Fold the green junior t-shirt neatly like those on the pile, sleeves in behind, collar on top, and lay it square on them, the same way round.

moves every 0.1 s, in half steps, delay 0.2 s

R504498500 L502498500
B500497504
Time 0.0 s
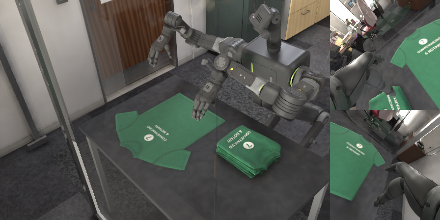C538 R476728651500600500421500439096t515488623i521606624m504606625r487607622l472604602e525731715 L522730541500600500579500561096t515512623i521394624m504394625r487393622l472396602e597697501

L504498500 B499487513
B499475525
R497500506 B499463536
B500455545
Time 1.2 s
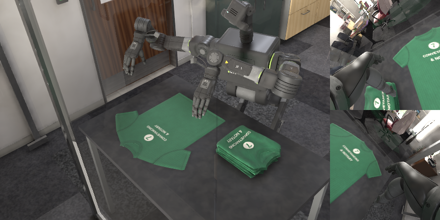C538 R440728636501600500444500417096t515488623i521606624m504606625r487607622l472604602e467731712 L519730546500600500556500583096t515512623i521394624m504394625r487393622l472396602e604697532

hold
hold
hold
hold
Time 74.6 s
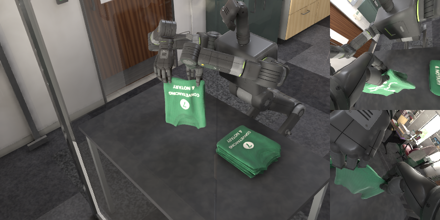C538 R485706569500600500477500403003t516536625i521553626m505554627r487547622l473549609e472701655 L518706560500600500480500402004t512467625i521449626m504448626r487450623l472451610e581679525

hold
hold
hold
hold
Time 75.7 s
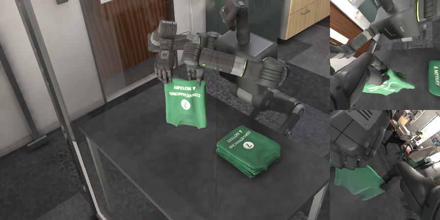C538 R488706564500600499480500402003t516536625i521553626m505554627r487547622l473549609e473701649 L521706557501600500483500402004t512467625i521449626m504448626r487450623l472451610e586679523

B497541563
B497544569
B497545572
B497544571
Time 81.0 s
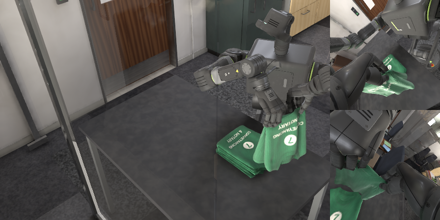C538 R579707486500600500553500415001t518537625i521554627m505552626r487547622l473549609e528701559 L609707504500600500555500417003t510467625i521449626m504447627r487451622l472451610e687683506

R528518481500484500500 L516518498500486500500
R526522481500486500500 L514524498500484500500
R519526486500488500500 L510526499500486500500
R511528493498488500500e504508496 L506526501498488500500
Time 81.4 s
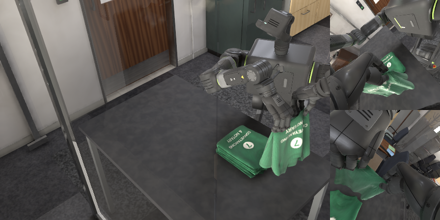C538 R586711481500600500563500422001t518537625i521554627m505552626r487547622l473549609e535702554 L612711502500600501565501424003t509467625i521449626m504447627r487451622l472451610e694686507

R502530502e488504503 L500530504498492500500
R497532506e481510506 L497532506
R493534511e478518504 L493534509
R493536511 L493534511
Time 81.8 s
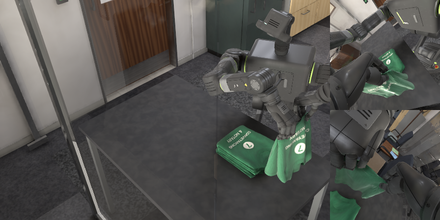C538 R588716479500600500568500427001t518537625i521554627m505552626r487547622l473549609e535704554 L614716502500600500570500428003t509467625i521450626m504447627r487451622l472451610e697689508

R491526511 L491526511
R489516513500498498500 L491518513
R486510518 L486510518498500498500e492494499
R482506522498500498500 L482506522e488488499
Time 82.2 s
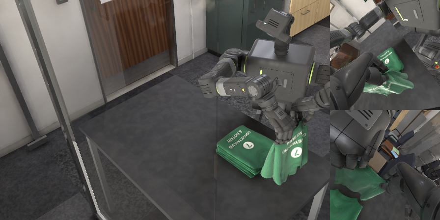C538 R587723481500600500568500427001t518537625i521554627m505552626r487547622l473549609e529709556 L612724503500600500570500429003t509467625i521450626m504447627r487451622l472451610e698691507

R479502526498500498500 L479502526498500496500
R477502529498500496500 L477502529
R475502529498500496500 L475502529496498498500
R475502529 L475502529496500498500
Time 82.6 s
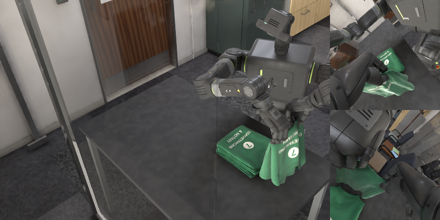C538 R583725485501600498568498427001t518537625i521554627m505552626r487547622l473549609e523711559 L609725508502600499570498429003t509467625i521450626m504447627r487451622l472451610e695689506

R475502529498500498500 L477502529496500498500
R477504529498500498500e474524517 L477504529498500498500
R479504524498500496500 L479504526498500498500
R481506524498500496500 L481504524498500496500e480482502
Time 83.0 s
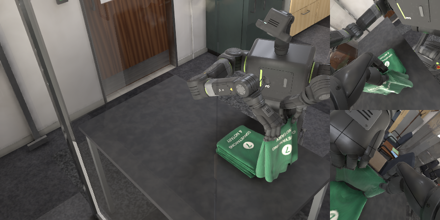C538 R578726490503600497568495427001t518537625i521554627m505552626r487547622l473549609e517715563 L604726513503600497570496429003t509467625i521450626m504447627r487451622l472451610e692687506

R482506522496500496500 L482506522496500496500e482484502
R482508522 L482508522e482488500
R482508520498498498500 L484508522496500498500
R484508520498498498500 L484508520
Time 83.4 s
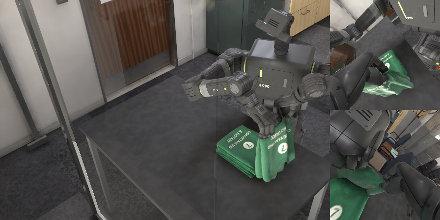C538 R575728494505600494568492427001t518537625i521554627m505552626r487547622l473549609e512719567 L600728517505600495570493429003t509467625i521450626m504447627r487451622l472451610e688685506

R484510520498500496500 L486510520498500496500
R486510518 L486510518498500496500
R486508518496500498500 L486510518496498496500
R488508515496500498500 L488508515
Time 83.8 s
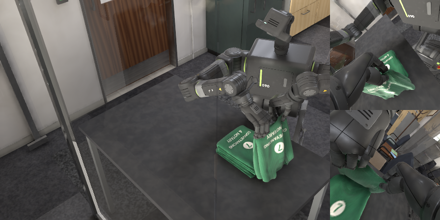C538 R572730497507599493568490427001t518537625i521554627m505552626r487547622l473549609e508722571 L597730520507600493570490429003t509467625i521450626m504447627r487451622l472451610e685683506

R491504511498500498500 L493504511
hold
hold
hold
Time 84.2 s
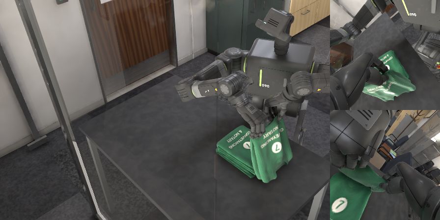C538 R569732500508599491567488427001t518537625i521554627m505552626r487547622l473549609e506724573 L595732522508599491570488430003t509467625i521450626m504447627r487451622l472451610e683683506

hold
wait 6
R497500508 L495500509498500498500
R491504513498500498500 L490504515
R486506518496500496500 L486506520496500496500
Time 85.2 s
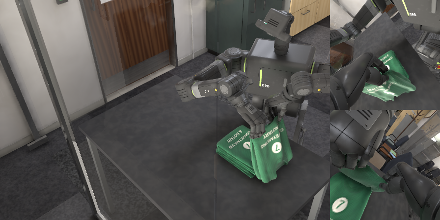C538 R569732500508599491568488427001t518537625i521554627m505552626r487547622l473549609e506724573 L595732522508599492570489430003t509467625i521450626m504447627r487451622l472451610e683683506

R484506520 L484506520
R484506520498500498500 L484506520496500498500
R484508520498500498500 L484508520498500498500e476486505
R482510520496500496500 L484510520496500496500
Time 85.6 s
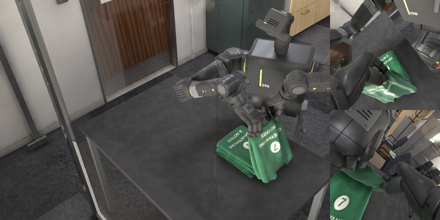C538 R567733502510599489567485427001t518537625i521554627m505552626r487547622l473549609e503726577 L593733525510599489570486430003t509467625i521450626m504447627r487451622l472451610e679681506

R482512522496500496500 L482512522496500496500
R483512524496500496500 L483512524496500496500
R483512524496500496500 L482514522496500496500
R482514522496500496500 L482514522496500496500
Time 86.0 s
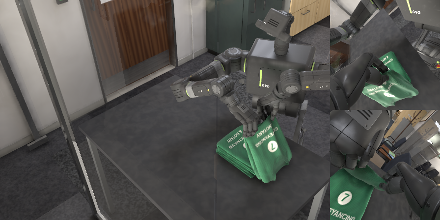C538 R564735506512598487567482428001t518537625i521554627m505552626r487547622l473549609e500730582 L589735529512598487569483430003t509467625i521450626m504447627r487451622l472451610e674678507

R480516522496500496500 L483516524496500496500
R481518524498498496500 L483518524496500496500
R483518524495498494500 L483520524496500496500
R482520522495500494500 L483520524496500496500e463488510
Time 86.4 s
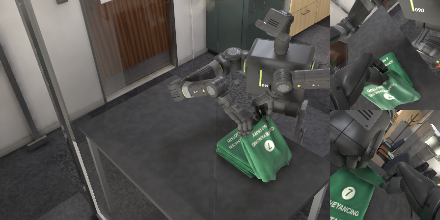C538 R559739511514598483566478428001t518537625i521554627m505552626r487547622l473549609e495735591 L585739533515598484569478431003t509467625i521450625m504447627r487451622l472451610e667676507

R482522522496500496500 L480522522496500496500
R483522524496500496500 L482522522494500497500
R483522524495500494500 L482522522494500497500
R482524522495500494500 L484522524493500495500
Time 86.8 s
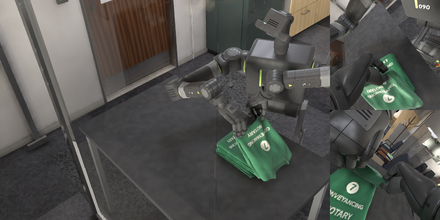C538 R556743514517597481566474429001t518537625i521554627m505552626r487547622l473549609e493738596 L582743537517597481568475431003t509467625i521450625m504447627r487451622l472451610e661675509

R482524522495500494500 L482524522
R484524522494500497500 L482524522496500496500
R484524520494500497500 L484524520496498496500
R486526520496500496500 L486524520494500497500e460492516
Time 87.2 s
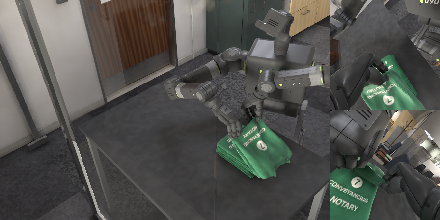C538 R552748519521595478565469430001t518537625i521555627m505552626r487547622l473549609e491743606 L578748541520595478567470432003t509467625i521450625m504448626r487452622l472451610e653674511

R486526520496500496500 L488526519494500497500e460492518
R486524518496500496500 L488526519496500496500e462496516
R486524518496500496500 L488524517496500496500
R488524515496500496500 L488524515496500496500
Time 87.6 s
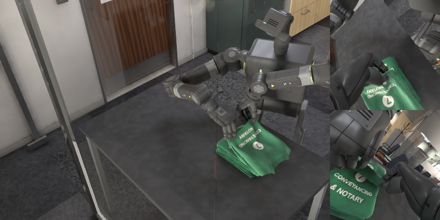C538 R549754523524594473564465432001t518537625i521555627m505552626r487547622l473549609e490746616 L574754546523594474566465434003t509467625i521450625m504448626r487452622l472451610e643672514

R490522515496500496500 L488522517496500496500
R490522515498500496500 L490522517i498519491
R490520517 L490520515498500498500
R490520515498500498500 L491520513498500498500
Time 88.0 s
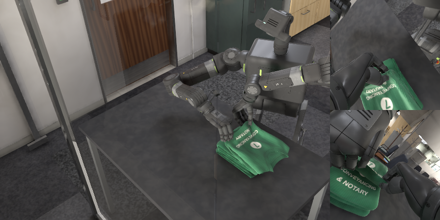C538 R546759526526592471563461433001t518537625i521555627m505552626r487547622l473549609e490748623 L571759549526592471565461434003t509467625i521450625m504448626r487452622l472451610e636673517

R491518513 L491520513
R491518511498500498500 L491518513498500500500
R491516511 L493516513498498498500
R493516511498500498500 L493516511498500498500
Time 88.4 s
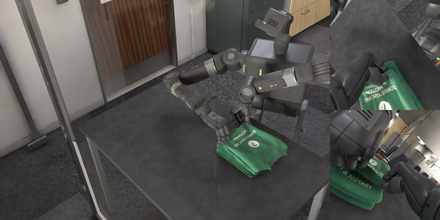C538 R543764529527591470562459433001t518537625i521555627m505552626r487547622l473549609e490749629 L569764551527592470564460435003t510467625i522451625m504448626r487452622l472451610e631675518

R495514511 L495514511
R497508506 L497508506498500500500
hold
Re498494502
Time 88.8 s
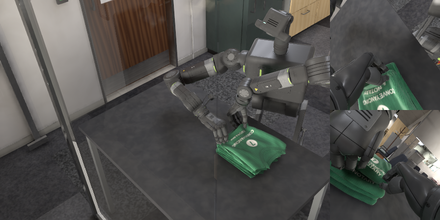C538 R542766530529590468561457434001t518537625i521555627m505552626r487547622l473549609e490749632 L567767553528591469564458435003t510467625i522450625m504448626r487452622l472451610e628676520

hold
hold
hold
R500504504500498500500 L500500504e497510494
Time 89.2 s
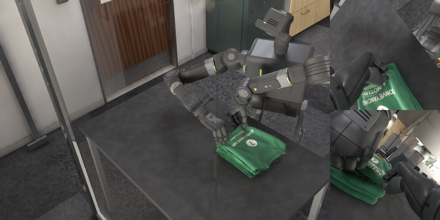C538 R542766530529590468561457434001t518537625i521555627m505552626r487547622l473549609e490748632 L567767553528591469564458436003t510467625i522450625m504448626r487452622l472451610e627675520

R499504506 L499500508500498500500e493514495
R495506509500498500500 L495500511498498498500e490514497
R495504511500496500500 L493500511498496498500e486514500
R495504511498496498500 L493500513498496498500e484512502
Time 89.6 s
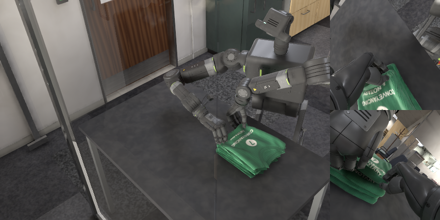C538 R541767531529590468562456435001t518537625i521555627m505552626r487547622l473549609e490749633 L566767554529591469564458436003t510467625i522450625m504448626r487452622l472451610e627677519

R495506511 L493500513e486512502
R497506510500498500500 L495502511498498498500e486512502
R499506508500496500500 L497502508e488514499
R499506506 L499500506498498500500e492510499
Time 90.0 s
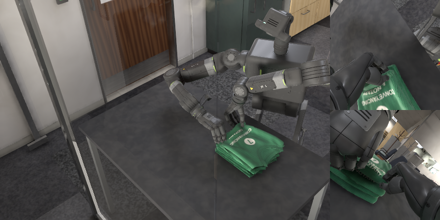C538 R540767533531589467562454437001t519537625i521555627m505552626r487547622l473549609e490749636 L565768557531590468565455438003t510467625i522450625m504448626r487452622l472451610e624680519

R500506504 Le494506501
hold
hold
hold
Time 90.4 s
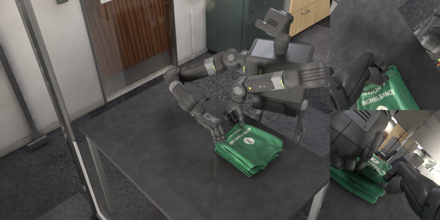C538 R540767533532589467563454438001t519538625i521555627m505552626r487547622l473549609e490749636 L564768557531589467565455439003t510467625i522450625m504448626r487452622l472451610e623681519

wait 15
R502500502 L502492500
R502494502 L502488500e505510489
R502492502 L502486502e506514485
R502492502 L502490502e501518488
R502492504 L502492504e497512494
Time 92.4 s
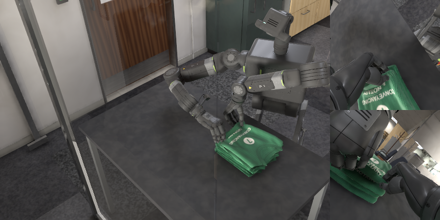C538 R540766533532589467563454437001t519538625i521555627m505552626r487547622l473549609e490748636 L564767557531589467565455439003t510467625i522451625m504448626r487452622l472451610e624682518

R501492508500500500500 L501494506498500498500e494512497
R499494512498500498500 L499494510e488512501
R499496512 L498496514e488512501
R501498508 Le492508501
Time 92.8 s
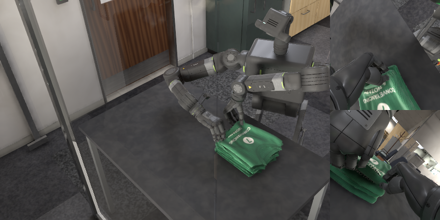C538 R539765534532589467563454437001t519538625i521555627m505552626r487547622l473549609e490747637 L564765558532589467565454440003t510467625i522451625m504448626r487452622l472451610e623684517

L502498504
hold
L504498502500500498500
R502498502 L502498502
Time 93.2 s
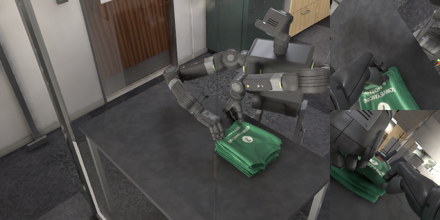C538 R539765535533588466563453438001t519538625i521555627m505552626r487547622l473549609e490747639 L563765559532589467565454440003t510467625i522451625m504448626r487452622l472451610e622685517

hold
hold
hold
hold
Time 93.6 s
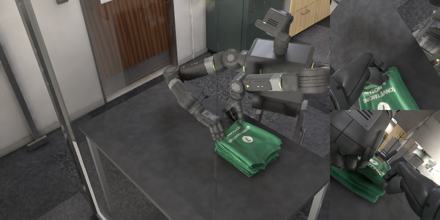C538 R539765535533588467563453438001t519538625i521555627m505552626r487547622l473549609e490747639 L564765559533588467564453440003t510467625i522451625m504448626r487452622l472451610e622685517

R504498500 L504498500
hold
hold
R504498502
hold
hold
hold
R502498500
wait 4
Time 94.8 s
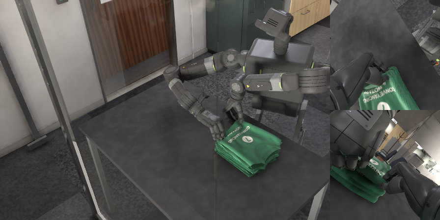C538 R539765535533588467563453438001t519538625i521555627m505552626r487547622l473549609e490747639 L564765559533588467564453440003t510467625i522451625m504448626r487452622l472451610e622685517

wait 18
Rt500529486i498479492m500493496r500502501l499502501 L504498502500500502500t508466486i498515493m501509495r501502499l499498500e500508496
R504494500t498509495i500498498m499507499r499512502l496512502 L504496502t506486496i499495501m500494499r500489501l497489502e503514490
R504494500500500502500t496482501i499519500m499520501r499529502l498529501 Lt506511499i501474502m500479500r499473501l497473502e503518488
R504492500502500502500t496473500i500529500m499529500r499532500l500531500 L502494500502500502500t505524500i502471500m500470500r499469501l501467499
R502494502t498470499i498526497m500523499r501520499l502521498 L502494502t503530500i501476498m500477499r501480499e501518490
Rt499485499i499515498m500513499r502508498l502510498 L502492500t501516500i500486498m500487499r502491498e501518490
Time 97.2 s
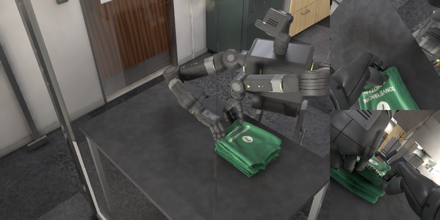C538 R539765535532589467563454438020t516530625i522564628m504566627r486568624l469570612e490747638 L564765559532589467565454439021t514470624i521435628m504433626r486433623l469431612e623688515

R502494502500500502500r501505498l502505498 L502494500500500502500t500504499i500494499m500496499r501495498l501496499e503520488
Rt500501500l501503499 Lt500499500m500499500e503516490
R504494500502500502500r500503500 L504496502502500502500r500497500e501522490
R502494500502500502500 L502494500502500502500e501522490
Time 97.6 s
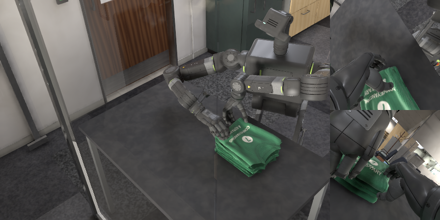C538 R539764535531589467563455437061t515508624i521585626m504584626r487583622l472586609e490746638 L564764559531589468565455439060t515491624i521416625m504415625r487417622l472414609e623692512

R502486502502500502500 L500486502e499520492
R500482504502500504500 L500482504502500502500e501512494
R498474504502500504500 L499474506502500504500e504500498
R498472504502500504500 L499472506502500504500
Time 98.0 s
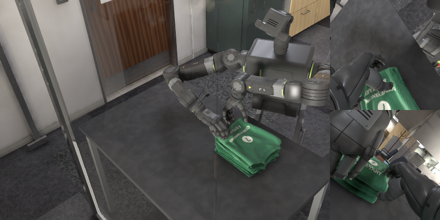C538 R539763536531590469564456437060t515509624i521585626m504584626r487585622l472587609e489745637 L564763559530590469566457438060t515491624i521416625m504415626r487415622l472413609e624695511

R499468506504500504500 L498470504505500506500
R498468504507500505500 L500468504507500505500
R498464502509500509500 L501466506509500507500
R496462500509500511500 L503464508509500509500
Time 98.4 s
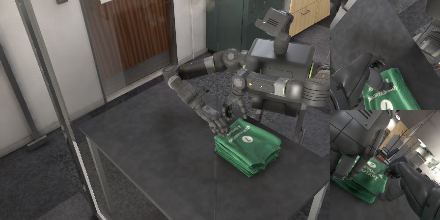C538 R538757537528592471565460435060t515509624i521585626m504584626r487585622l472587609e488743635 L563757560527592472567460437060t515491624i521416625m504415626r487415622l472413609e626694510

R496460502511500511500 L503462510511500511500
R496462500511500511500 L505460510511500511500
R496460498511500511500 L505460510511500511500
R494458497511500511500 L505460508511500513500
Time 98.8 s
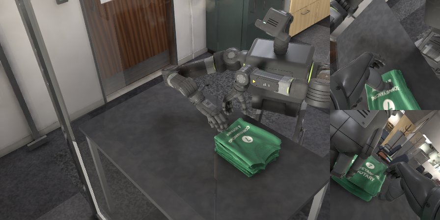C538 R537751537523595477567468433060t515509624i521585626m504584626r487585622l472587609e488740631 L563751562522595477569468435060t515491624i521416625m504415626r487415622l472413609e629694508

R496460496511500513500 L507462505511500513500
R495462494511500513500 L509462505511500511500e525496489
R497462492511500511500 L509462505511500511500
R497462492511500511500 L508462503511500511500
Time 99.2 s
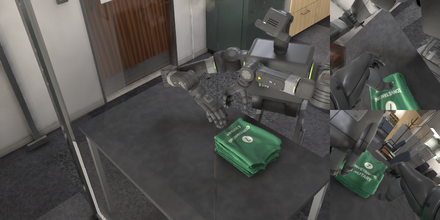C538 R535744537515598484569478431060t515509624i521585626m504584626r487585622l472587609e487737623 L563744563514598485571479433060t515491624i521416625m504415626r487415622l472413609e633695506

R495462492511500511500 L508466503511500509500
R495466490509500509500 L508468503511500509500
R495470490509500509500 L506470503509500509500
R495472492509500509500 L506470501509500509500
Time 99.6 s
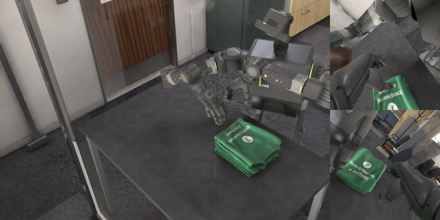C538 R534737535508599492570489430060t515509624i521585626m504584626r487585622l472587609e487732614 L564737564507599492572489432060t515491624i521416625m504415626r487415622l472413609e638694504

R497474492507500509500 L506474501507500507500
R497476492507500507500 L506478501507500505500
R500484496 L506486501
L504494502502500502500
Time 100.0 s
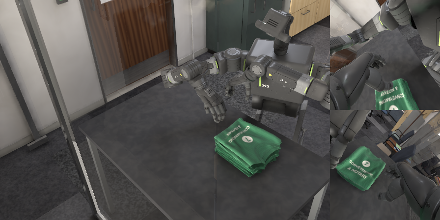C538 R532731534502600498571498429060t515509624i521585626m504584626r487585622l472587609e488728607 L564731565501600498573498431060t515491624i521416625m504415626r487415622l472413609e641696502

hold
hold
L502498502
hold
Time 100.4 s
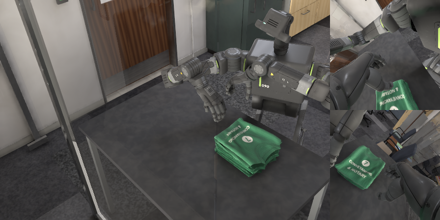C538 R531730533500600500571500429060t515509624i521585626m504584626r487585622l472587609e488726605 L565730565500600500573500431060t515491624i521416625m504415626r487415622l472413609e642696502

hold
hold
hold
hold
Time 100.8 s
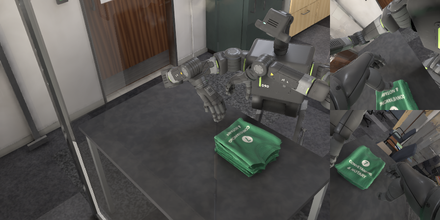C538 R531730533500600500571500429060t515509624i521585626m504584626r487585622l472587609e488726605 L564730565500600500573500431060t515491624i521416625m504415626r487415622l472413609e642696502

hold
hold
hold
